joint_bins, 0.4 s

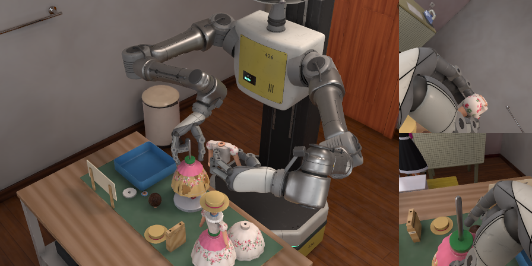R joints 85 28 -61 106 -139 96 -50, 603 109 186, 30 49 -82, 85 -52 1, 36, tips 13 14 134, 16 87 136, 7 47 80, -11 43 71. L joints 64 56 -3 55 125 -85 34, 724 363 424, -30 -95 -7, -95 30 -1, 24, tips 15 -28 134, 25 -68 135, 7 -70 135, -11 -47 60. Torso joints 520. Base. Camera 1463 1016 1239, -56 -56 -61, -70 71 -1

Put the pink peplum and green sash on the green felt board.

128 128 128 128 128 128 129 63 129 134 128 128 120 128 128 128 128 128 128 128 128 128 128 128 128 128 128 23 128 128 128 128 128 128 128 128 128 128 128 128 128 128 128 128
